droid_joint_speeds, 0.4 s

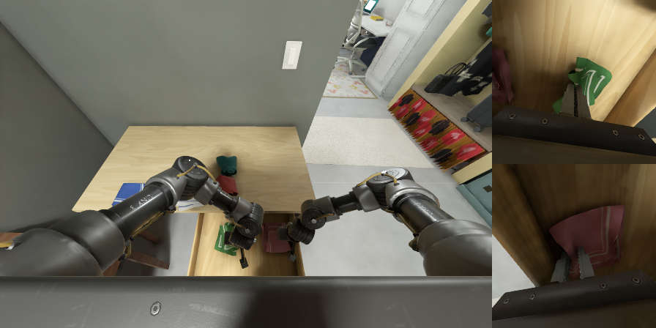R joints 57 28 -123 104 -35 -44 -28, 328 -180 687, 14 9 -99, 0 100 9, 17. L joints 61 -10 -127 93 -74 -35 20, 303 46 721, 14 17 -98, 0 99 17, 3. Torso joints 816. Base. Head 0 52. Camera 125 0 1505, 61 0 -79, 0 -100 0

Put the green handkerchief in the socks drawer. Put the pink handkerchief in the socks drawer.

[0.00, -0.03, 0.01, 0.00, -0.08, -0.02, 0.07, 0.84, -0.01, -0.03, 0.00, -0.03, -0.01, 0.01, 0.00, 0.95, 0.000, 0.000, 0.000, 0.000, 0.00, 0.00]
